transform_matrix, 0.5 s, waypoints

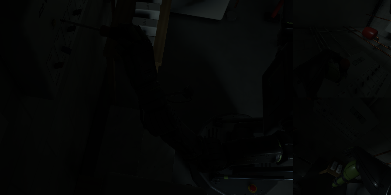R 407 -133 1300, 0 0 -100, 100 0 0, 96, tips 15 -12 123, 21 106 124, 4 106 125, -13 107 122, -28 104 102. L 632 160 1325, 68 -71 -21, 0 28 -96, 26, tips 13 -25 124, 23 -67 125, 6 -67 125, -10 -43 56, -22 -42 51. Camera 542 636 1931, 1 -47 -88, -99 -16 7
right matrix: 0.001 1.000 -0.003 0.407 1.000 -0.001 -0.001 -0.133 -0.001 -0.003 -1.000 1.300; gripper: 0.096; thumb: 0.015 -0.012 0.123; index: 0.021 0.106 0.124; middle: 0.004 0.106 0.125; ring: -0.013 0.107 0.122; little: -0.028 0.104 0.102
left matrix: -0.737 -0.002 0.676 0.632 -0.649 0.282 -0.706 0.160 -0.190 -0.959 -0.209 1.325; gripper: 0.026; thumb: 0.013 -0.025 0.124; index: 0.023 -0.067 0.125; middle: 0.006 -0.067 0.125; ring: -0.010 -0.043 0.056; little: -0.022 -0.042 0.051

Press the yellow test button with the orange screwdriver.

right matrix: 0.000 1.000 -0.001 0.404 1.000 0.000 -0.001 -0.132 -0.001 -0.001 -1.000 1.300
left matrix: -0.714 -0.032 0.699 0.581 -0.645 0.418 -0.640 0.148 -0.272 -0.908 -0.319 1.236; gripper: 0.012; thumb: 0.014 -0.041 0.120; index: 0.023 -0.059 0.123; middle: 0.006 -0.059 0.122; ring: -0.011 -0.043 0.056
